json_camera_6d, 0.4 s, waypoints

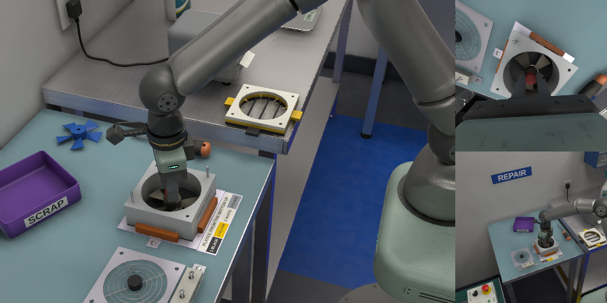R -106 71 1041, 0 76 65, -26 -63 73, 22. Base. Camera 1586, 0 -76 -65
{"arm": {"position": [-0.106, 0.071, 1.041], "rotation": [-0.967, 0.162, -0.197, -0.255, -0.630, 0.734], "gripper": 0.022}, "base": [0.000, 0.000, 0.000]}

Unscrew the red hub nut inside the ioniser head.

{"arm": {"position": [-0.105, 0.072, 1.041], "rotation": [-0.406, 0.590, -0.698, -0.914, -0.267, 0.306], "gripper": 0.000}, "base": [0.000, 0.000, 0.000]}
